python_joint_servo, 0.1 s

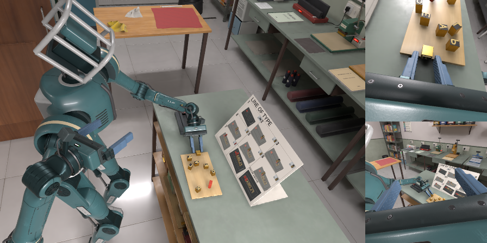R joints -17 66 86 129 -36 71 -21, 232 -291 525, 54 84 -7, 83 -52 22, 110. L joints 30 27 -33 80 -97 63 -62, 528 86 17, 20 -79 -58, -97 -25 0, 31. Torso joints 441. Base. Camera 388 -794 1083, 4 71 -71, 100 4 9
right.servo_j([-0.294, 1.147, 1.508, 2.243, -0.623, 1.245, -0.370])
right.gripper.move(0.110)
left.servo_j([0.530, 0.472, -0.580, 1.399, -1.685, 1.092, -1.086])
left.gripper.move(0.031)
torso.move(0.441)
base.move(0.000, 0.000, 0.000)

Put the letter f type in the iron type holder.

left.servo_j([0.531, 0.470, -0.581, 1.398, -1.686, 1.091, -1.085])
left.gripper.move(0.000)
